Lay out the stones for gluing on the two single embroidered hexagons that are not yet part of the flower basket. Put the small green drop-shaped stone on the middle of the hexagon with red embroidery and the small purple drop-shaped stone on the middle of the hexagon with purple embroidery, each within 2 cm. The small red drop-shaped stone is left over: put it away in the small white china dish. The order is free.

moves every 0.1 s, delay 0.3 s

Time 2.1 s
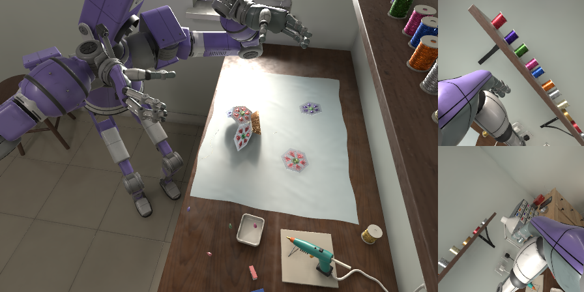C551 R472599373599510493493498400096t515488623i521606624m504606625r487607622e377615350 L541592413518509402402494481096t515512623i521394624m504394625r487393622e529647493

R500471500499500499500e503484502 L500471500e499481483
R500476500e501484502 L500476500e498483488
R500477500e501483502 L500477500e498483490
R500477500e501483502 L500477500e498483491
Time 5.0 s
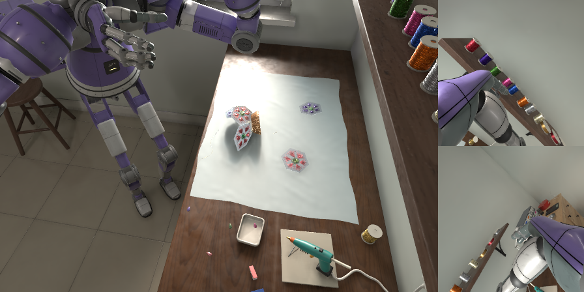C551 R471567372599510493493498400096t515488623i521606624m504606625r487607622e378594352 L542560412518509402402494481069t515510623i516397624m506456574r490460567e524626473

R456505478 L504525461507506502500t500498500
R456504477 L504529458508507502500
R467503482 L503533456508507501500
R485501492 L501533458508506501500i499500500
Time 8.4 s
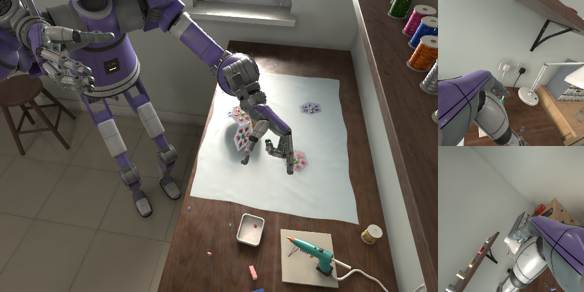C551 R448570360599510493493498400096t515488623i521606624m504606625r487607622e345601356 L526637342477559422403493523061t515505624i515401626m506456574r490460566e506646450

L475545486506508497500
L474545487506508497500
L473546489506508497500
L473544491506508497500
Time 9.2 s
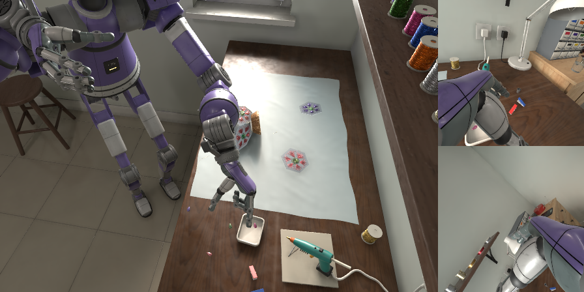C551 R448570360599510493493498400096t515488623i521606624m504606625r487607622e345601356 L505675331467574441410495543061t515505624i515401626m506456574r490460566e495654445

L477534499504507497500
L482525500503505498500
L486519500502504498500
L490513500502503498500
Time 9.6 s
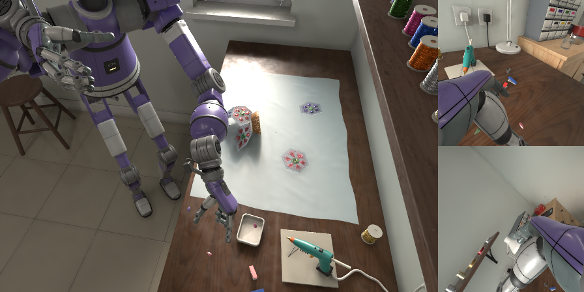C551 R448570360599510493493498400096t515488623i521606624m504606625r487607622e345602356 L493692330465579450416496553061t515505624i515401626m506456574r490460566e489657443

L495507500
hold
hold
hold
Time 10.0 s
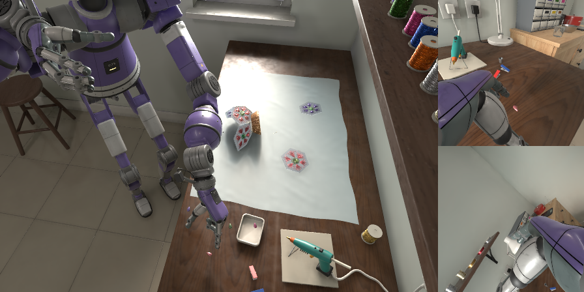C551 R448570360599510493493498400096t515488623i521606624m504606625r487607622e345602356 L488699330465582455419497558061t515505624i515401626m506456574r490460566e487658442

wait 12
L499500500
L497501500
L495502500
L494502500
L494502500
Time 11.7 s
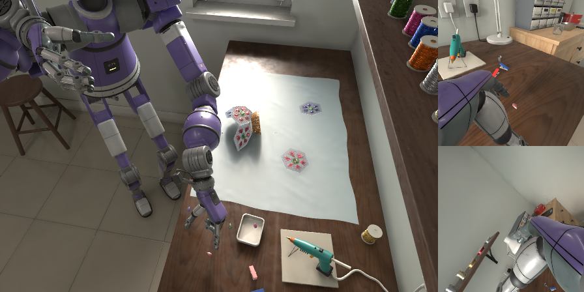C551 R448570360599510493493498400096t515488623i521606624m504606625r487607622e345602356 L487699330465582455418497558061t515505624i515401626m506456574r490460566e486658442

L495503500
L495503500
L495503499
L495503499
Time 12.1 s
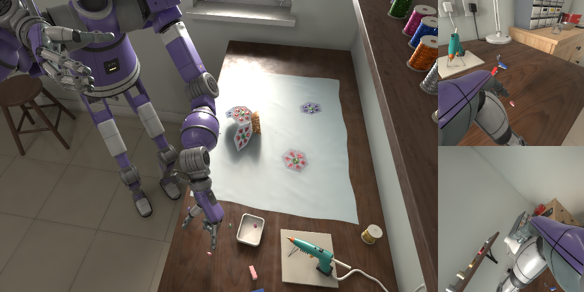C551 R448570360599510493493498400096t515488623i521606624m504606625r487607622e345602356 L485700330465582455418497558061t515505624i515401626m506456574r490460566e485659442

L496504499
L496504499
L497503499
L498504498
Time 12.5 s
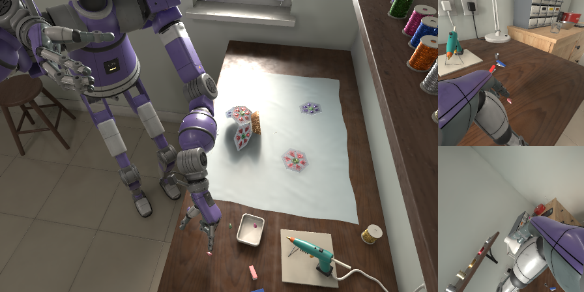C551 R448570360599510493493498400096t515488623i521606624m504606625r487607622e345602356 L483701330465582455418497558061t515505624i515401626m506456574r490460566e484660442

L499504498499500501500
L499504498
L500504498500500500500
L501504497
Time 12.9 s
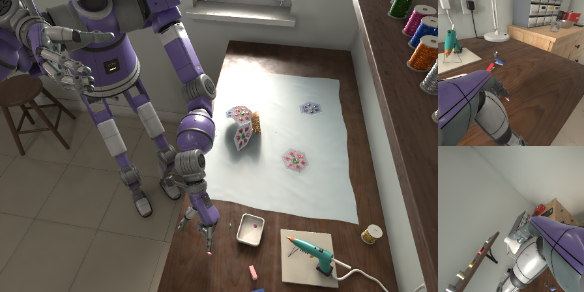C551 R448570360599510493493498400096t515488623i521606624m504606625r487607622e345602356 L482703330465582455418497558061t515505624i515401626m506456574r490460566e483660441

L502503497
L502503498
L502504499
L501504498
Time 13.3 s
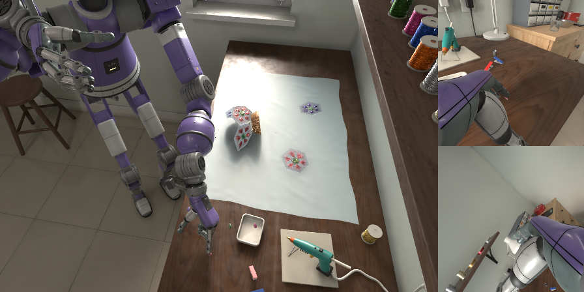C551 R448570360599510493493498400096t515488623i521606624m504606625r487607622e345602356 L482705328464582455419497558061t515505624i515401626m506456574r490460566e482659440

L500500500
hold
Li500501499
hold
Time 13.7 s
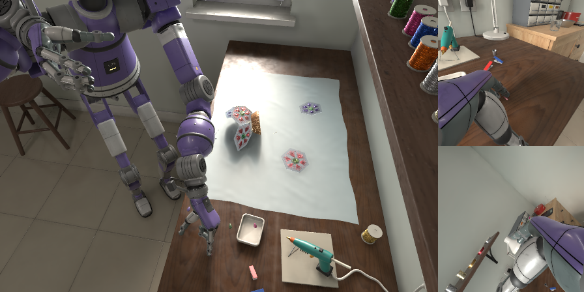C551 R448570360599510493493498400096t515488623i521606624m504606625r487607622e345602356 L483706327464582454419497558061t515505624i515401626m506456574r490460566e482659439

hold
hold
hold
L500501500
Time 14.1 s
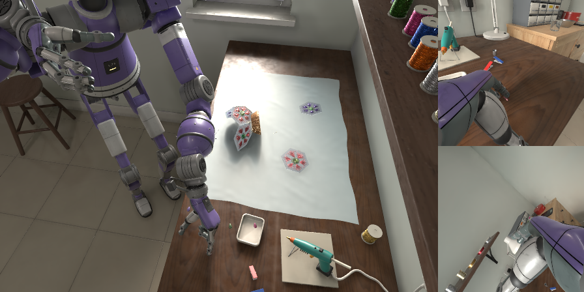C551 R448570360599510493493498400096t515488623i521606624m504606625r487607622e345602356 L483705328464582455418497558061t515505624i515402625m506456574r490460566e482659440

L500502499i500499501
L500503499
L501504498
L500500501
Li499501500
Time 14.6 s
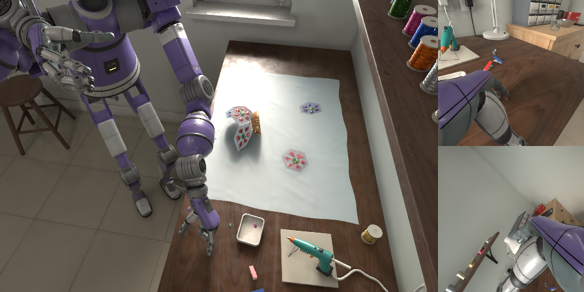C551 R448570360599510493493498400096t515488623i521606624m504606625r487607622e345602356 L483706328464582454419497558061t515505624i515401625m506456574r490460566e481659439

Li499501499
hold
hold
hold
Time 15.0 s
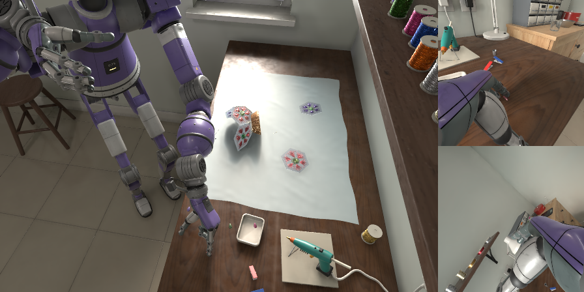C551 R448570360599510493493498400096t515488623i521606624m504606625r487607622e345602356 L483706328465582454418497558061t515505624i515401626m506456574r490460566e481659440

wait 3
L500501500
Li499500501
hold
hold
L498501501i499501500
L495501503
